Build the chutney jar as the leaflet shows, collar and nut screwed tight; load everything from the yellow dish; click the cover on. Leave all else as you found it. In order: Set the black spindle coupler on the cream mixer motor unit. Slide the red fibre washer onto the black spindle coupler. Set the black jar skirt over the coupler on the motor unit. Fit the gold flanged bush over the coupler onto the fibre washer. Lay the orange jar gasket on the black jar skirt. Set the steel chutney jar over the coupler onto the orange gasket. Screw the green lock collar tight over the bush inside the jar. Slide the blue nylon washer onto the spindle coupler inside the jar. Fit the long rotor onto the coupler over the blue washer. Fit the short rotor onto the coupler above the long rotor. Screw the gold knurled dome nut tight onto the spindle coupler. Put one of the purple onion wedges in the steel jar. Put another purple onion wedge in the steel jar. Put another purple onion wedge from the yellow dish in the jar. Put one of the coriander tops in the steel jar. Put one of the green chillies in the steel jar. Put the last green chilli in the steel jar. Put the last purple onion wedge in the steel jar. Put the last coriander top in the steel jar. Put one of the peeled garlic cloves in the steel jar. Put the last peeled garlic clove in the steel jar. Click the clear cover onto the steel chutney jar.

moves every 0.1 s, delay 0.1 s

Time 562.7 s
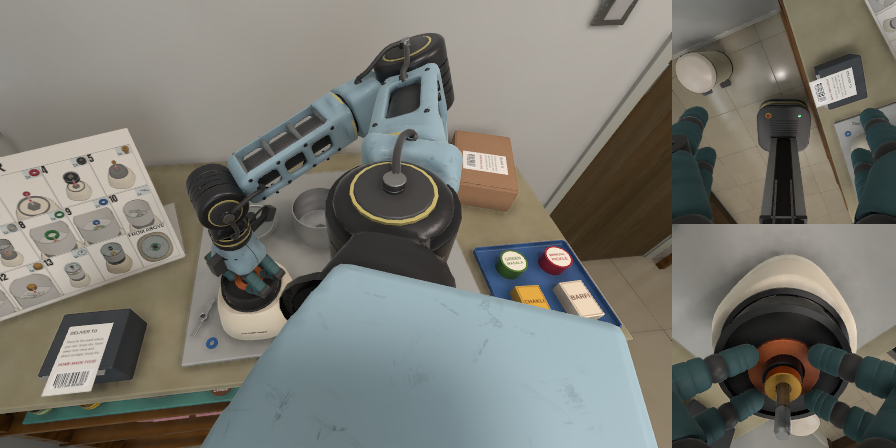C551 R462632325499600500584501446032t519475609i519524609m481524610r481476610e528553355 L375566264500600500526500597112t519566631i519434631m481434631r481566631e428529211 E425551

Ri500501500
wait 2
R501490499
R501479499
R501465499
R500456499
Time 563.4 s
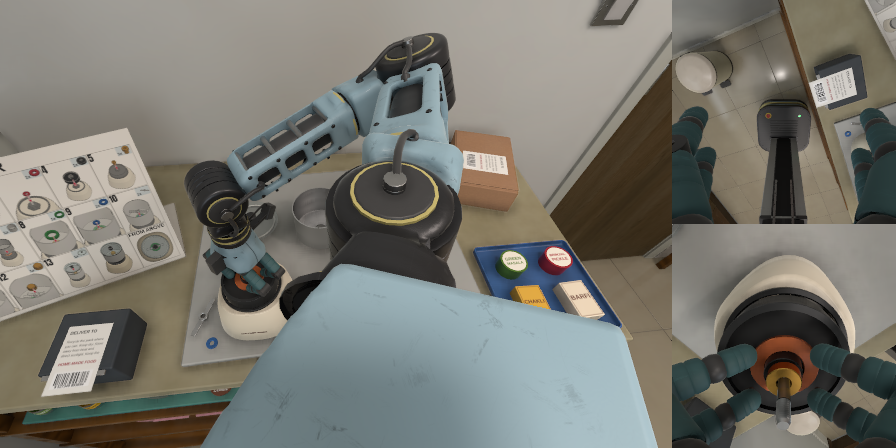C551 R462628325499600500584501446033t519475610i519524609m481525610r481475610e530552354 L375567264500600500526500597112t519566631i519434631m481434631r481566631e428529211 E425551

R501458498
R501466498
R501479498
hold
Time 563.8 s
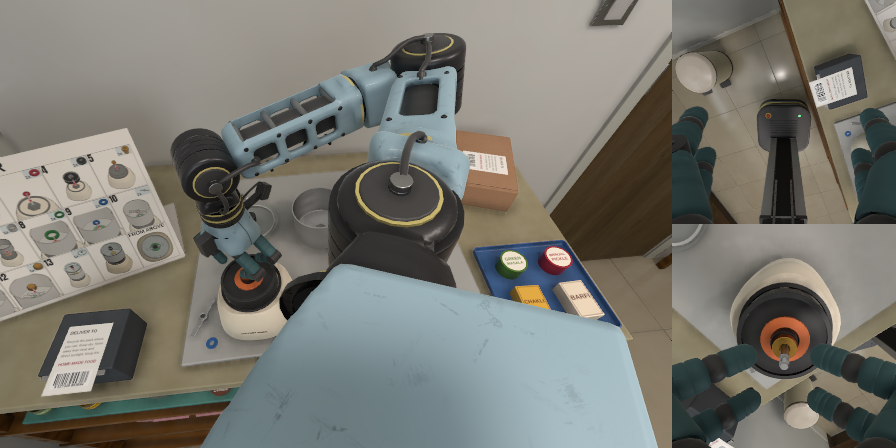C551 R462616325499600501584502446033t519475610i519524609m481525610r481475610e533552354 L375566264500600500526500597112t519566631i519434631m481434631r481566631e428529211 E425551

hold
hold
hold
R501499499
B502503494
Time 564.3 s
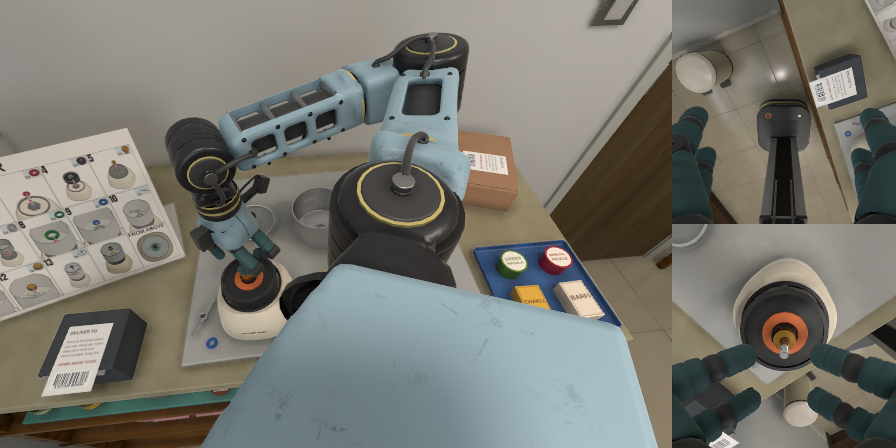C551 R462615325499600500584501446033t519475610i519524609m481525610r481475610e533552354 L375567264500600500526500597112t519566631i519434631m481434631r481566631e428529211 E425551

B505508484
B508514472
B511519462
B514523452
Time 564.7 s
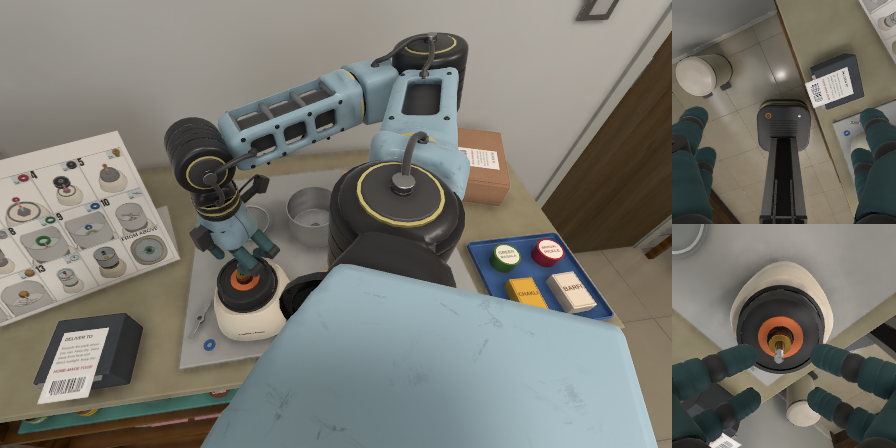C551 R461615324499600500584501446033t519475610i519524609m481525610r481475610e533552352 L374566263500600500526500597112t519566631i519434631m481434631r481566631e426529211 E425551

B517527443
B520531435
B522534429
B523535425
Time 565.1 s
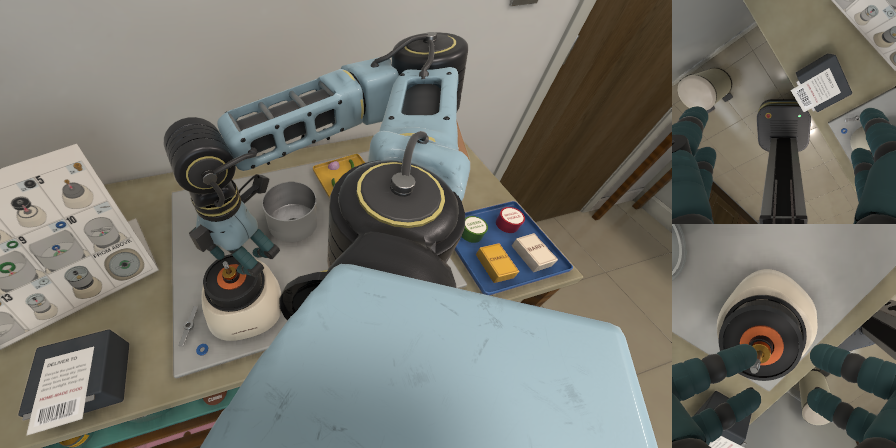C551 R461615325499600500584501446033t519475610i519524609m481525610r481475610e534552352 L375566263500600500526500597112t519566631i519434631m481434631r481566631e426529212 E425551

B524536422
B525537421
B525537422
B524536424
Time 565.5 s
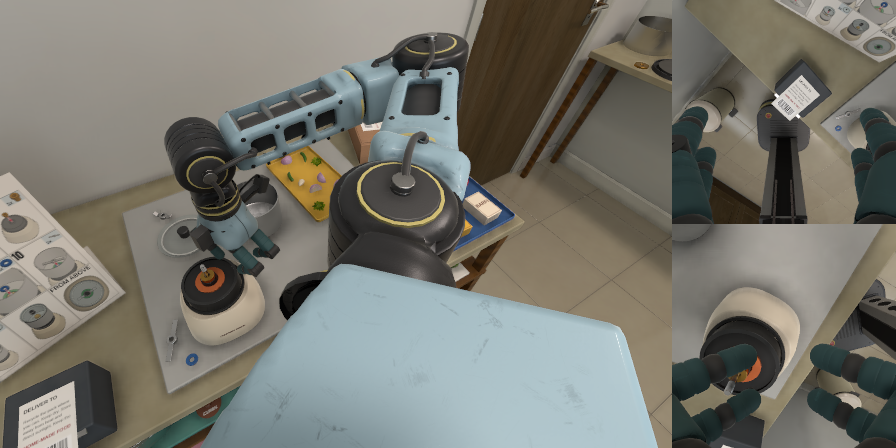C551 R462615325499600500584501446033t519475610i519524609m481525610r481475610e534552352 L375567264500600500526500597112t519566631i519434631m481434631r481566631e426529212 E425551

B522534428
B520531434
B518528441
B515524450
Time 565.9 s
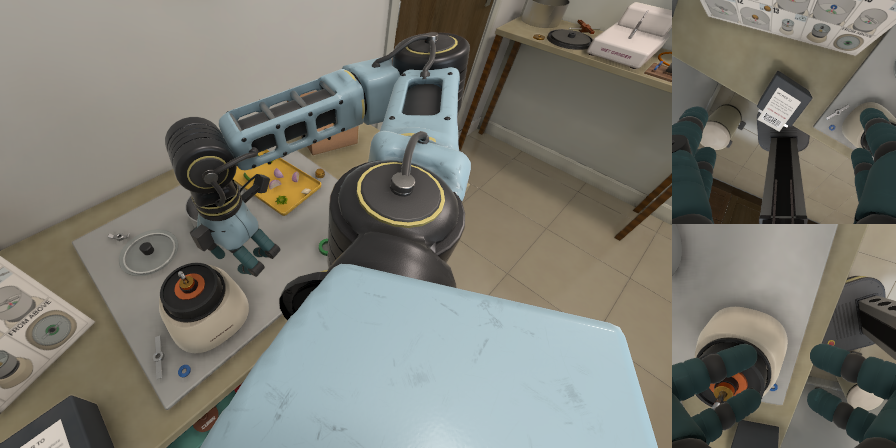C551 R462615325499600501584501446033t519475610i519524609m481525610r481475610e534552353 L375567264500600500526500597112t519566631i519434631m481434631r481566631e427529213 E425551

B512520459
B509515470
B505509481
hold
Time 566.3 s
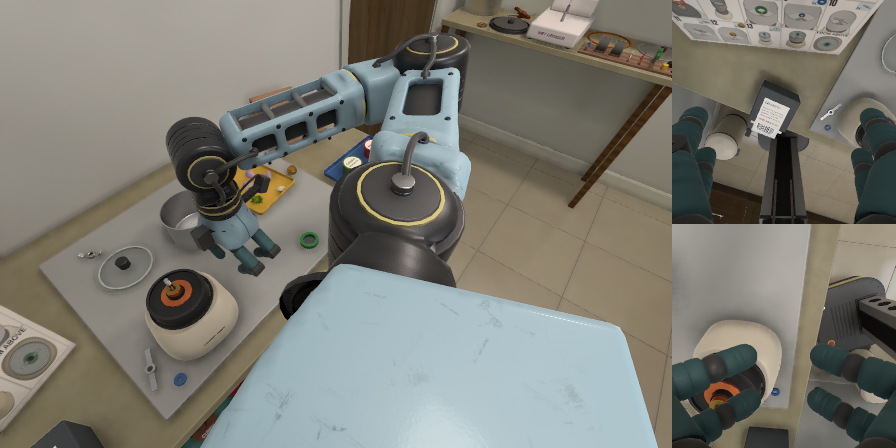C551 R462615325499600501584501446033t519475610i519524609m481525610r481475610e534552354 L375567264500600500526500597112t519566631i519434631m481434631r481566631e429529212 E425551

hold
hold
hold
hold
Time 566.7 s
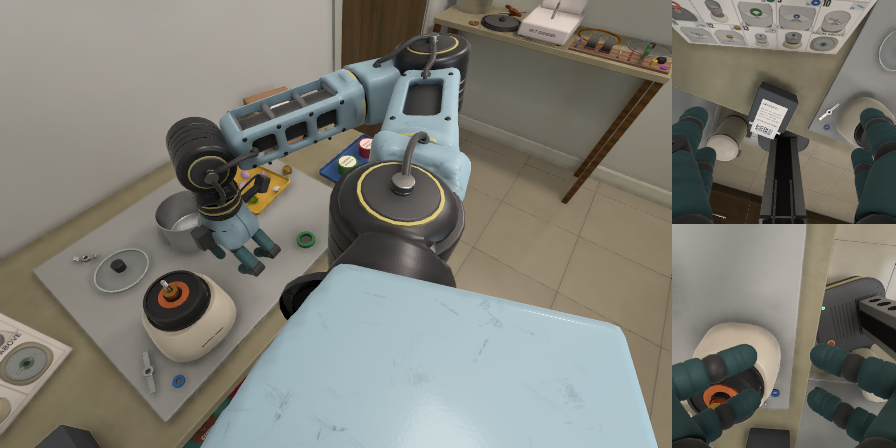C551 R462615325499600500584501446033t519475610i519524609m481525610r481475610e532552354 L375566264500600500526500597112t519566631i519434631m481434631r481566631e428529211 E425551

hold
E508498
E532495
E563490
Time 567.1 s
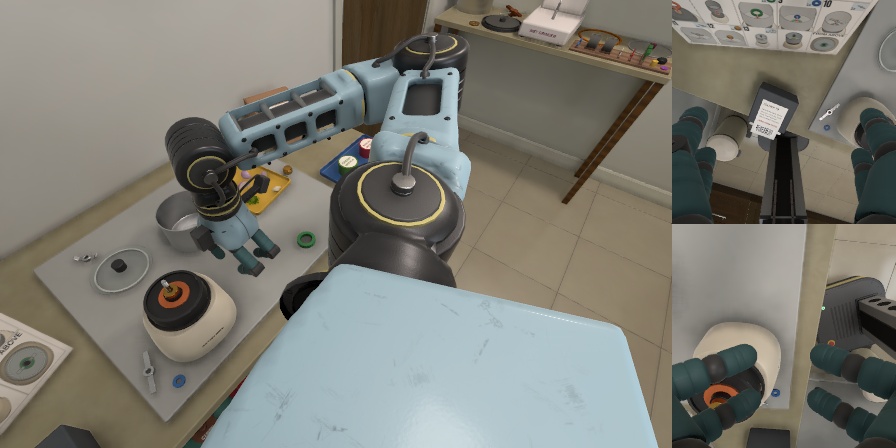C550 R463615325499600501583501445033t519475610i519524609m481525610r481475610e535552353 L375567266500600500527500596112t519566631i519434631m481434631r481566631e428529213 E426551

E588486
E596485
E582487
E552492
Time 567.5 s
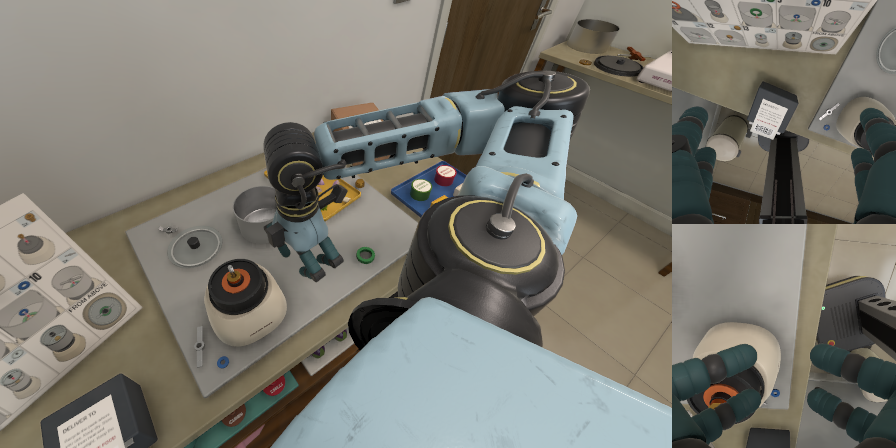C547 R498616332499600501559501420033t519475610i519524609m481525610r481475610e575553334 L395568306500600500559500581112t519566631i519434631m481434631r481566631e426530238 E446547

hold
hold
hold
hold
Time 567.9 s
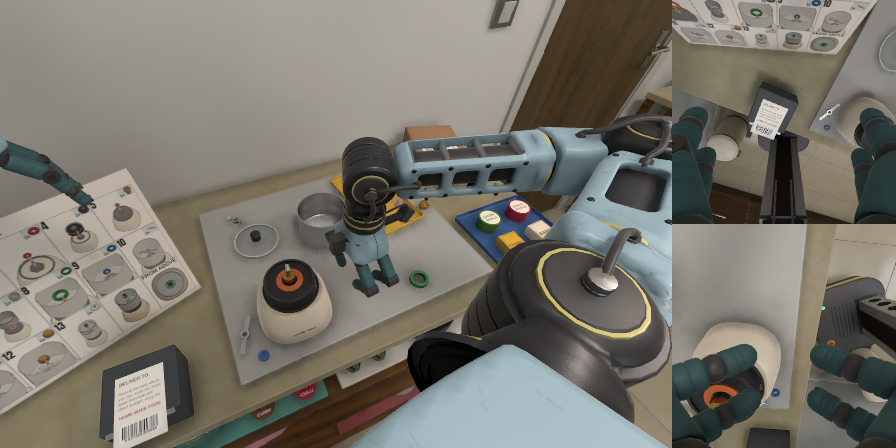C546 R512616331499600501548501413033t519475610i519524609m481525610r481475610e588553323 L406568319500600500569500573112t519566631i519434631m481434631r481566631e428531247 E454546

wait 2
Rt500499501i500501501m500501501
Rt500489509i500511509m500511509r500489509
Rt500470515i500535516m500535516r500465516
Rt500452511i500557508m500557508r500442508
Rt500443494i500558495m500558495r500442495
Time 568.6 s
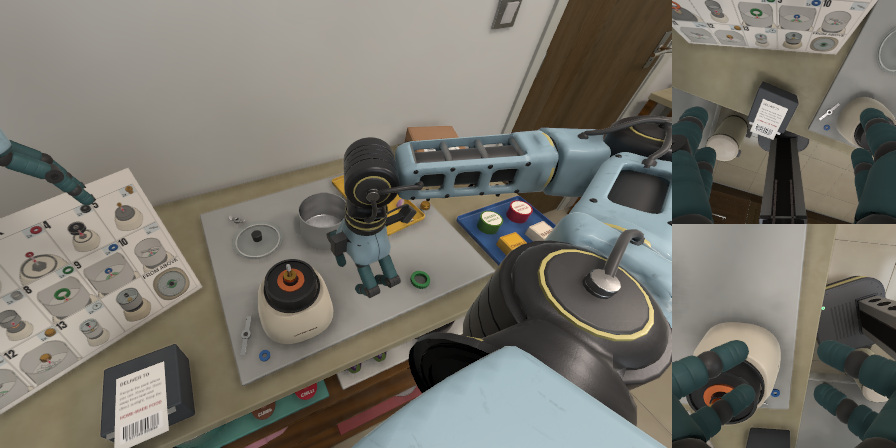C546 R512616331499600501548501412073t519455623i519544622m481545623r481455623e588553323 L406568319500600500569500573112t519566631i519434631m481434631r481566631e428531247 E454546

Rm500539488r500461488
Rm500519489r500482489
Ri500507495
Rm500502498
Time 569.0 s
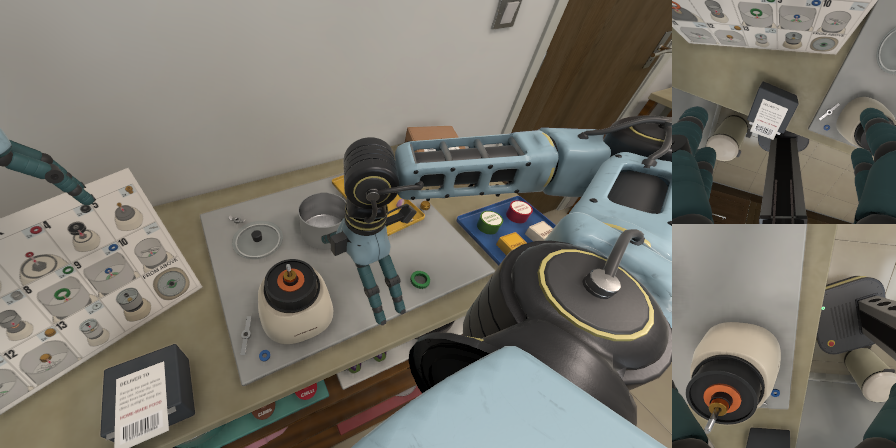C546 R512616331499600501548501412112t519406614i519593614m481594614r481407614e588553323 L406568319500600500569500573112t519566631i519434631m481434631r481566631e428531247 E454546

R500499500t500508505i500493505m500492505r500508505
R498496507t500513508i500487508m500487508r500513508
R495494517501500499500i500488507m500488507r500512507
R489497535t500512507i500489506m500488507r500511507
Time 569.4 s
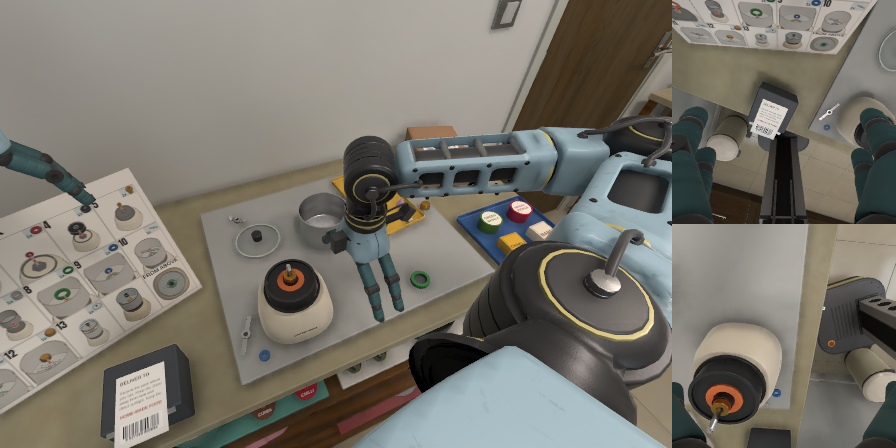C546 R511616333500600501548501412112t519417621i519584620m481584620r481416620e587553324 L406568319500600500569500573112t519566631i519434631m481434631r481566631e428531248 E454546

R484502552501499498500t500505503i500490506m500493504r500510506
R479507567501499497500t500505503i500495503m500495503r500504502
R477510576502499497500t500503503i500495503m500496503r500504503
R475512580503499497500t500502501m500497502r500504502
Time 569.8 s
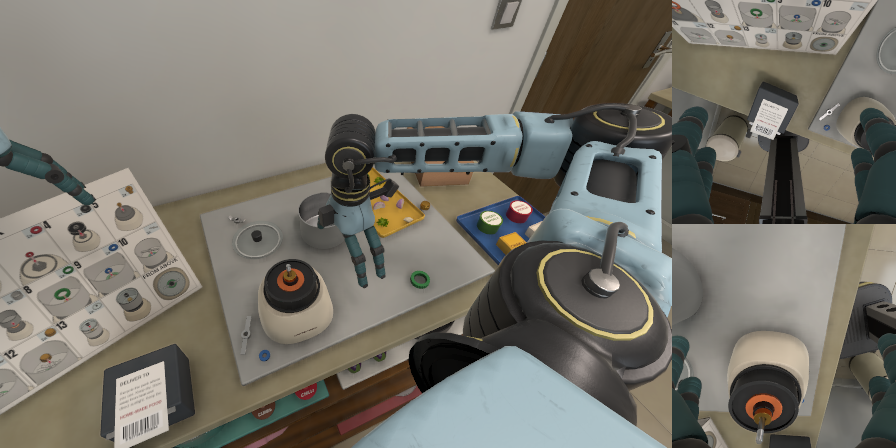C546 R506617352503600501549499413112t519424625i519576625m481577624r481424625e578553331 L406568319500600500569500573112t519566631i519434631m481434631r481566631e428531247 E454546

R475512582503499497500t500509504i500484506m500485506r500517507
R475512582503499497500t500505502i500496502m500496502r500505502e442501527
R476512579503499497500t500510504i500489505m500488505r500512505e438501523
R479512571504499497500t500496499i500507498m500506498r500493497
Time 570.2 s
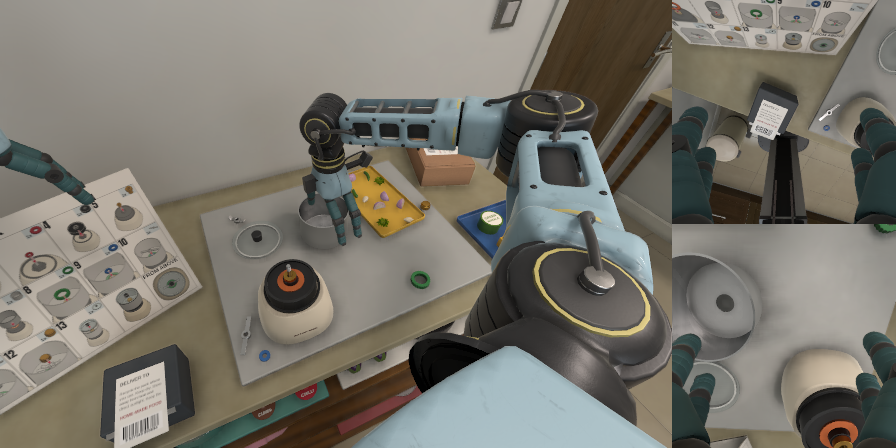C546 R498621378506600502550498413112t519432629i519567629m481568629r481434629e561553340 L406568319500600500569500573112t519566631i519434631m481434631r481566631e428531247 E454546

R483512559504499497500m500506498
R488514541
R493514525
R497511512t500499499i500501499
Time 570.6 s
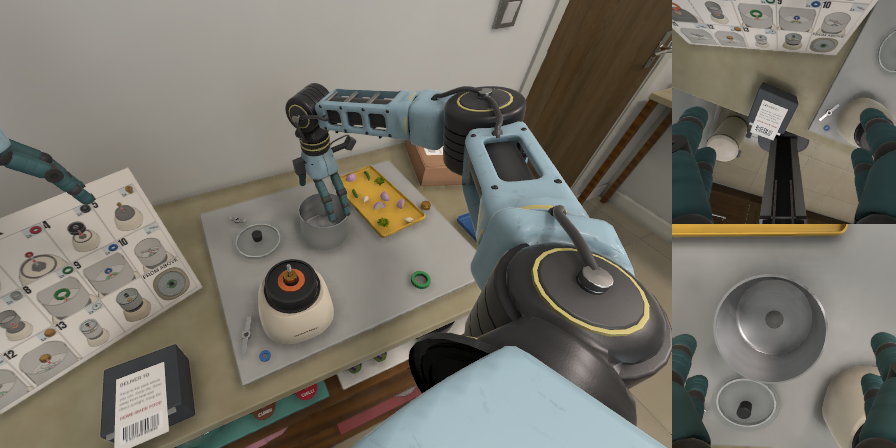C546 R494626393509600504551499414112t519426627i519574627m481573627r481427627e547555342 L406568319500600500569500573112t519566631i519434631m481434631r481566631e428531247 E454546

hold
Rr500499500
hold
hold
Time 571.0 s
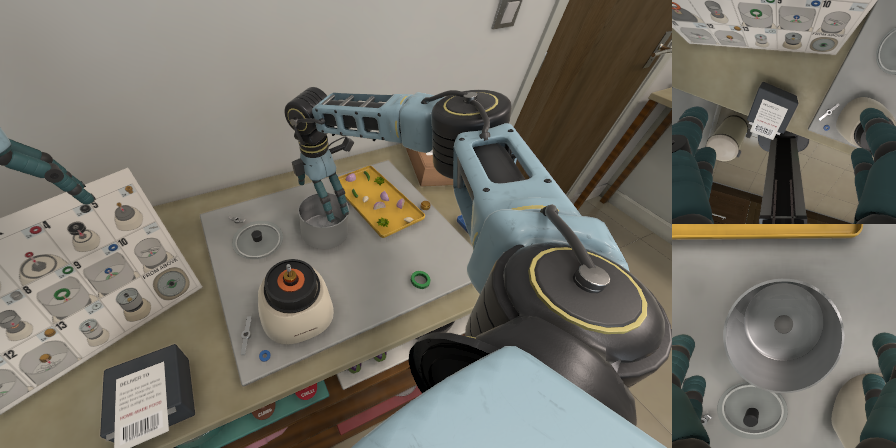C546 R493627395509600505551500414112t519426626i519574626m481574627r481426626e545555343 L406568319500600500569500573112t519566631i519434631m481434631r481566631e428531247 E454546

R500508498 L501500496
R501517498
R502526498
R502530498
R502527498
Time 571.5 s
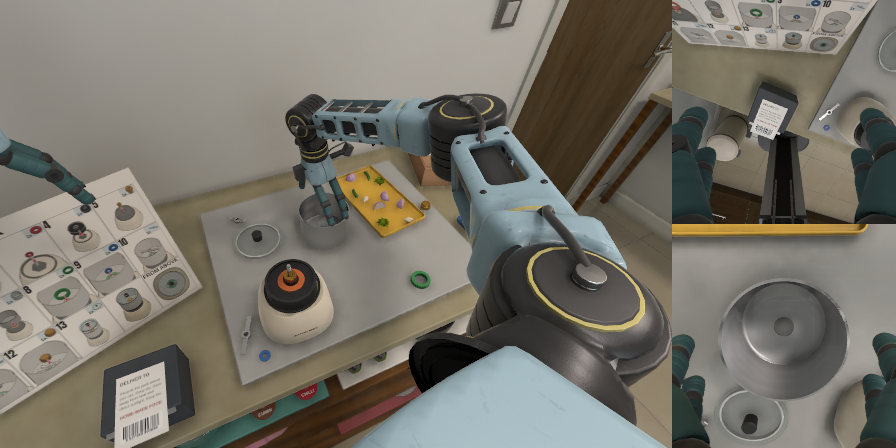C546 R493633395509600505551500414112t519426626i519574626m481574627r481426626e544558343 L406568319500600500569500573112t519566631i519434631m481434631r481566631e428531247 E454546

R501521498
R500512498
hold
hold
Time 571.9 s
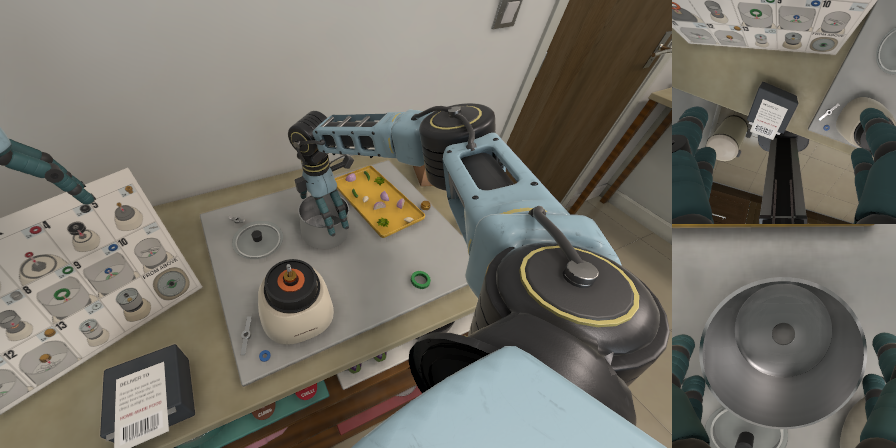C546 R494640395509600505551500414112t519426626i519574626m481574627r481426626e543560342 L406568319500600500569500573112t519566631i519434631m481434631r481566631e428531247 E454546

hold
Rt500505503i500495503m500494504r500507504
Rt500511505i500489505m500487504r500513505
Rt500511504i500489504m500487504r500512504
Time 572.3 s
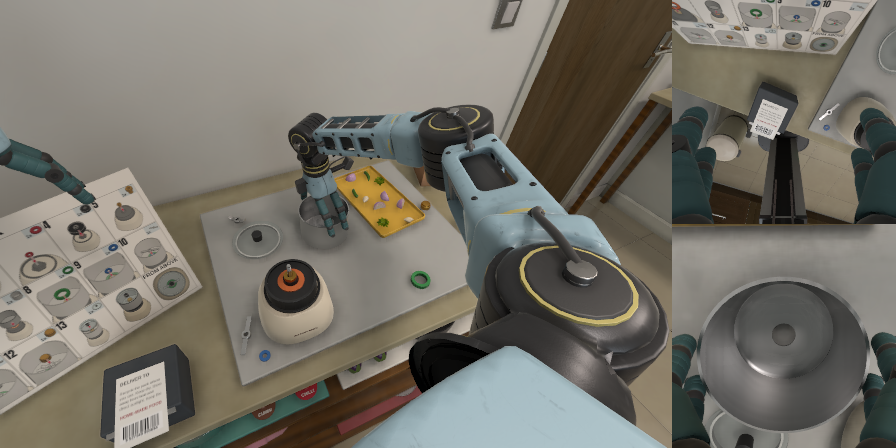C546 R494640395509600505551500414112t519431629i519570629m481569629r481431629e542560342 L406568319500600500569500573112t519566631i519434631m481434631r481566631e428531247 E454546

Rt500505501i500490502m500495501r500501500
Rt500505502i500489504m500488505r500511504
Rt500516505i500474507m500472507r500527507
Rt500526506i500461506m500458506r500542506
hold
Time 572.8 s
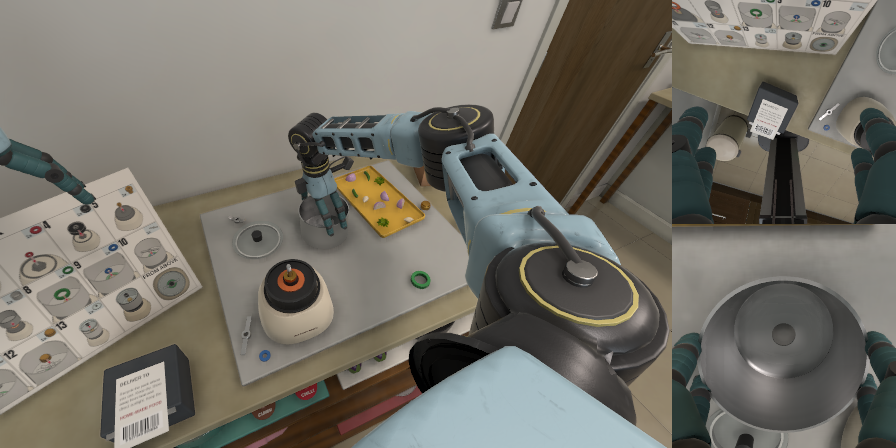C546 R494640395509600505551500414112t519433630i519566630m481566631r481433630e542560343 L406568319500600500569500573112t519566631i519434631m481434631r481566631e428531247 E454546

Rm500460505
R501497498
R501493498
R500486498
R500479498
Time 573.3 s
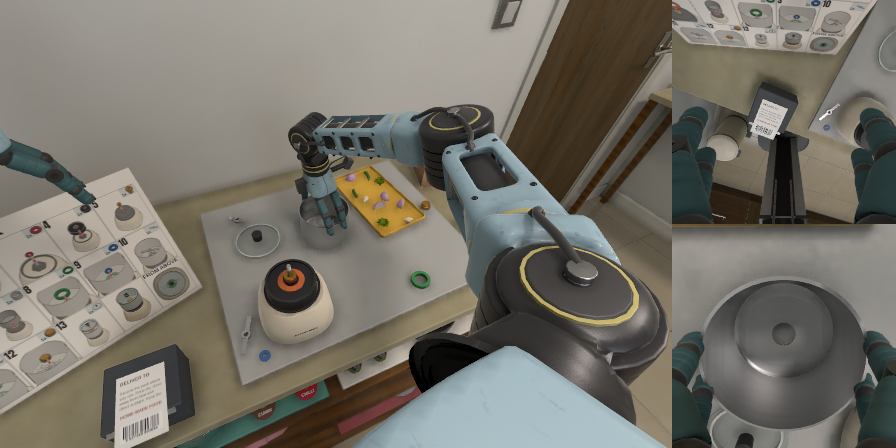C546 R494639395509600505551500414112t519434630i519566630m481565631r481434630e543560342 L406568319500600500569500573112t519566631i519434631m481434631r481566631e428531247 E454546

R500477498
R500479498
R500486498
R500491498
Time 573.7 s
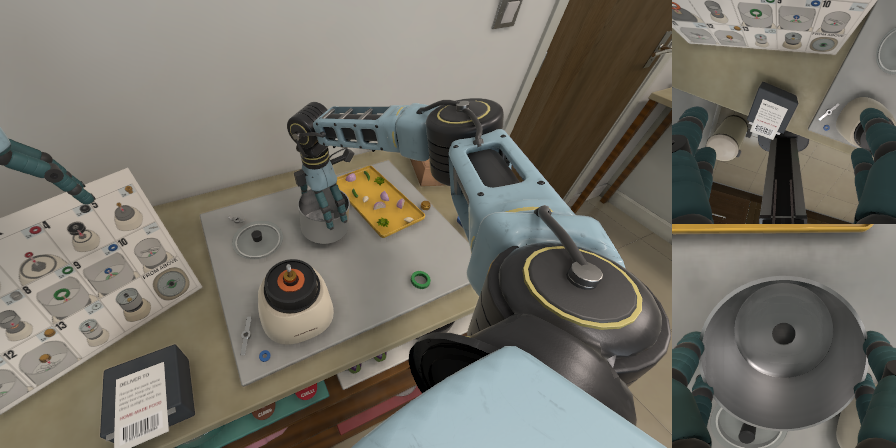C546 R494633395509599505551500414112t519434630i519566630m481565631r481434630e545558343 L406568319500600500569500573112t519566631i519434631m481434631r481566631e428530247 E454546

hold
hold
hold
hold
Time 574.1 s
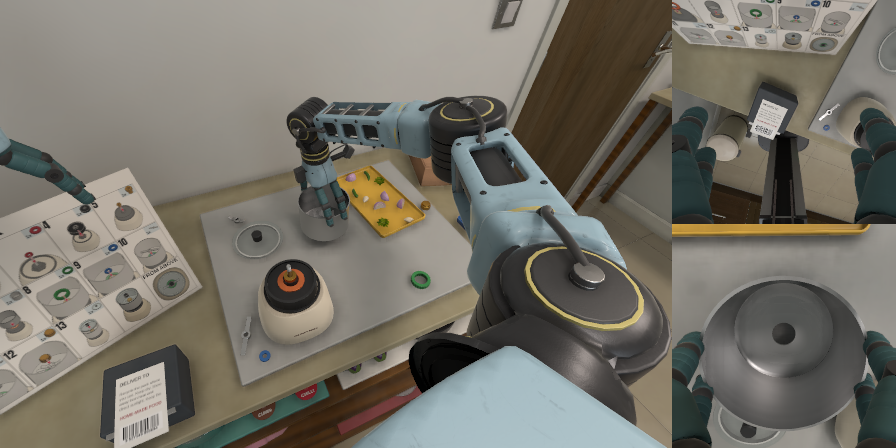C546 R494632395509600505551500414112t519434630i519566630m481565631r481434630e545557342 L406568319500600500569500573112t519566631i519434631m481434631r481566631e428530247 E454546

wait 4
R499490494
R498482488
R495471476
R492462463
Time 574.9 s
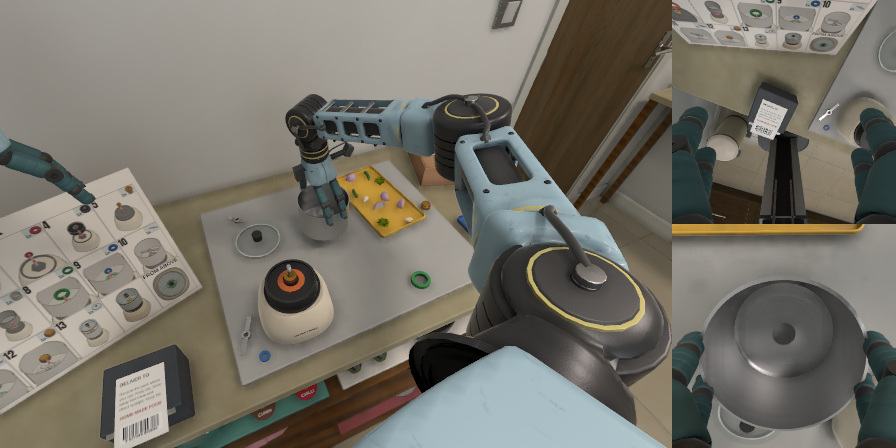C546 R493628392509600505551500414112t519434630i519566630m481565631r481434630e547556342 L406568319500600500569500573112t519566631i519434631m481434631r481566631e428530247 E454546

R489454451
R487449443
R486446438
R485445435t498524505i501462505m501460505r501540505e510483497
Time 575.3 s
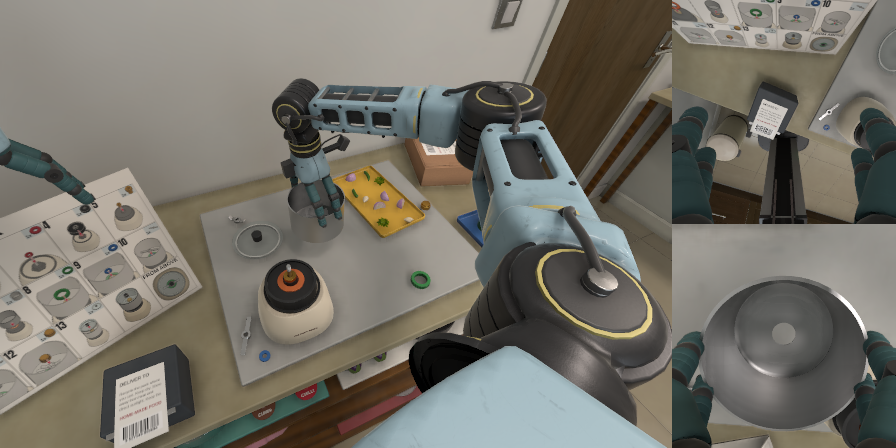C546 R489614377508599506551501414112t519434630i519566630m481565631r481434630e554551341 L406568319500600500569500573112t519566631i519434631m481434631r481566631e428531247 E454546

R485445434i501462505m501460505r501540505
R485448433i501462505m501460505r501540505
R484460429i501462505m501460505r501540505
R483475428i501462505m501460505r501540505
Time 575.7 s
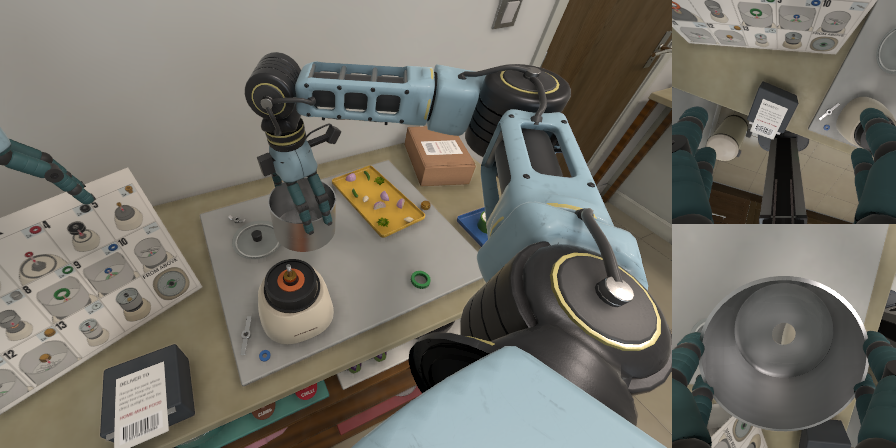C546 R484598356508599506551501414112t519434630i519566630m481565631r481434630e555546341 L406568319500600500569500572112t519566631i519434631m481434631r481566631e428531247 E454546

R485494436i501462505m501460505r501540505
R488509449i501462505m501460505r501540505
R493518466i501462505m501460505r501540505
R497519481i502462505m502460505r502540505
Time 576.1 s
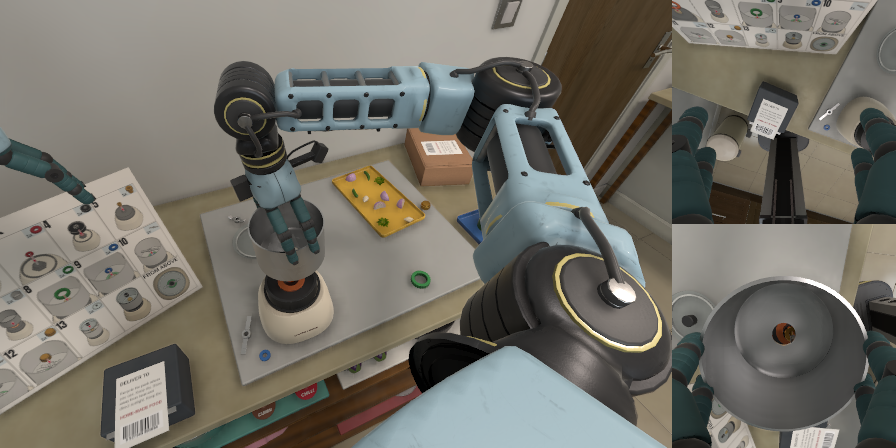C546 R480598340509599506551501414112t519434630i519566630m481565631r481434630e552546342 L406568319500600500569500573112t519566631i519434631m481434631r481566631e429531248 E454546

R499514491i502462505m502460505r502540505
Ri502462505m502460505r502540505
Ri502463505m502460505r502540505
Ri502463505m502460505r502540505
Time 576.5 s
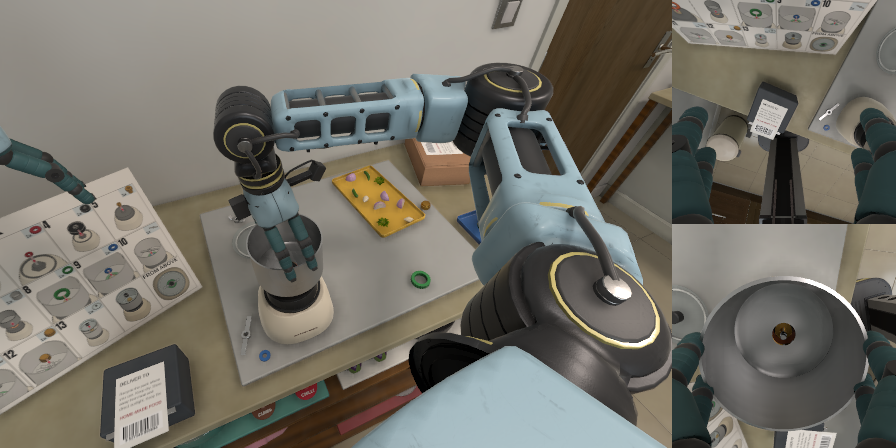C546 R480602338509599505551500414112t519434630i519566630m481565631r481434630e551547342 L406568319500600500569500573112t519566631i519434631m481434631r481566631e428531247 E454546

Ri502463505m502460505r502540505
Ri502463505m502460505r502540505
Ri502463505m502460505r502539505
Rt498525505i502463505m502460505r502539505
Ri502463505m502460505r502540505
Ri502463505m502460505r502540505
Ri502463505m502460505r502539505
R500499499i502463505m502460505r502539505
Ri502463505m502460505r502539505
Ri502463505m502460505r502539505
Ri502463505m502460505r502539505
Ri502463505m502460505r502539505
R500501498i502463505m502460505r502539505
R499507497i502463505m502460505r502539505
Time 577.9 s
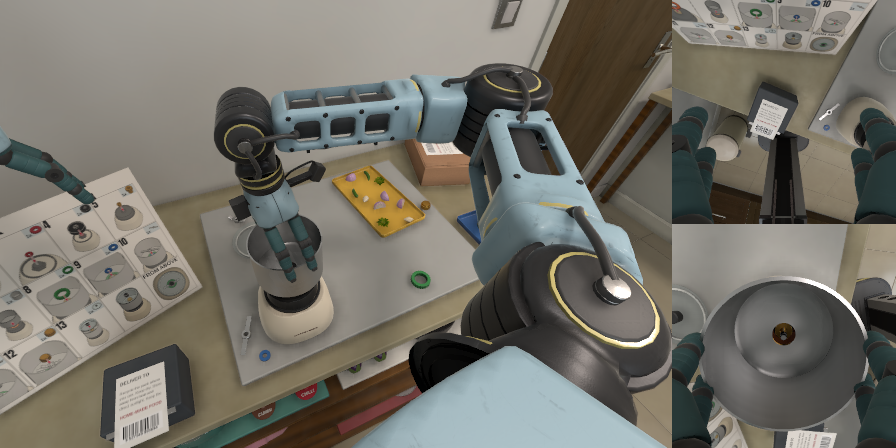C546 R480602338509599505551500414112t519434630i519566630m481565631r481434630e551547342 L406568319500600500569500573112t519566631i519434631m481434631r481566631e429531247 E454546

R499511497i502463505m502460505r502539505
R499512498i502463505m502460505r502539505
R500512498i502463505m502460505r502539505
R500511498i502463505m502460505r502539505e498499500
